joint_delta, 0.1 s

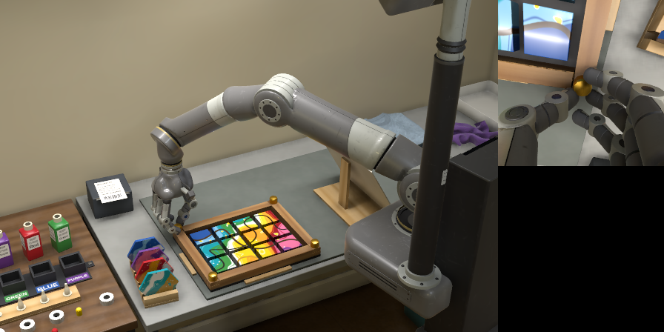R joints -24 67 -6 60 -10 63 -84, 724 253 64, 0 0 -100, 9 100 0, 8, tips 0 -15 174, 30 12 177, 0 16 178, -30 -1 173. Torso joints 838. Base. Camera -825 1214 1363, 67 -53 -52, -63 -78 -1

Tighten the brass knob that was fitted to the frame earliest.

R498497500507501494504492t500509496i500494498m500492498r500500500 B500500500
